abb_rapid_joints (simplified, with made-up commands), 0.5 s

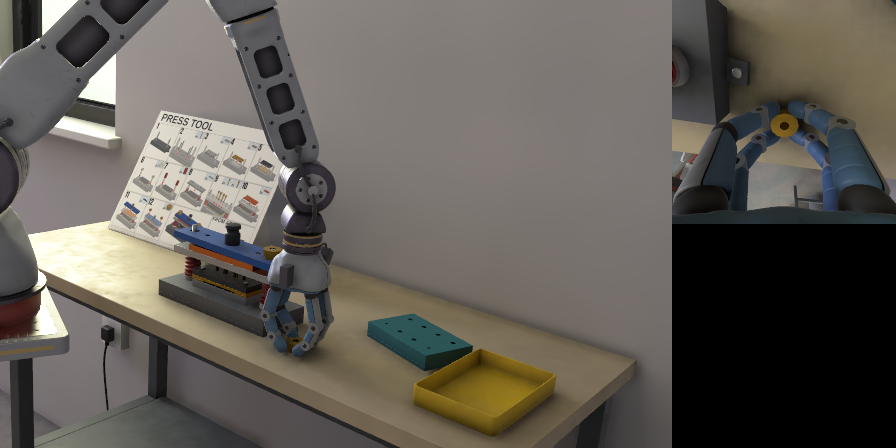R joints 14 35 123 0 22 40, 728 -112 815, 0 0 -100, 58 -81 0, 8, tips 18 -12 147, 18 12 146, -18 14 147, -18 -12 147. Torso joints 395. Camera 214 -1160 1308, 46 85 -25, 89 -46 8
MoveAbsJ [14.3,34.9,122.9,-0.2,22.3,40.2], v10, fine, tool0;
g_MoveTo 7.8;
Set_thumb [18.3,-11.7,146.6];
Set_index [18.4,12.1,146.4];
Set_middle [-18.4,13.9,146.5];
Set_ring [-18.4,-12.3,146.5];
Set_torso [394.6];

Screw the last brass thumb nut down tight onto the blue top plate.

MoveAbsJ [14.3,34.8,122.9,-0.4,22.4,40.4], v10, fine, tool0;
g_MoveTo 0.0;
Set_thumb [18.3,-2.1,143.1];
Set_index [18.4,-0.5,141.4];
Set_middle [-18.4,0.3,141.5];
Set_ring [-18.4,1.4,141.5];
